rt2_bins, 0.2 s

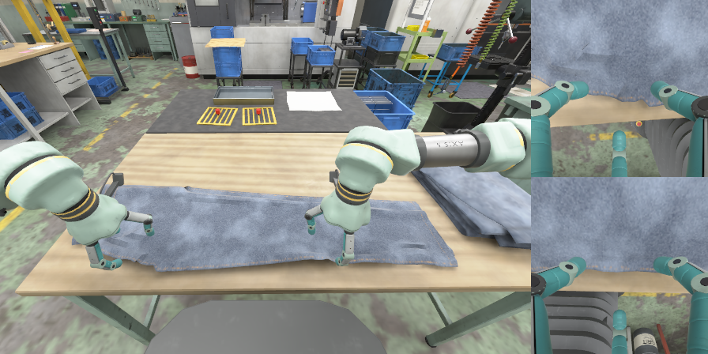R 383 -157 87, 0 1 -100, -47 -88 -1, 86, tips 0 -51 147, 44 25 147, -44 26 147. L 374 317 92, 18 -1 -98, 43 -90 9, 79, tips 0 48 147, 41 -24 146, -41 -24 147. Base. Head 0 41. Camera 109 1 519, 75 0 -66, 0 -100 0

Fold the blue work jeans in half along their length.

0 130 117 133 134 127 141 100 128 128 128 128 128 128 128 128 128 129 132 138 128 131 134 112 128 128 128 128 128 128 128 128 128 128 128 128 128 128
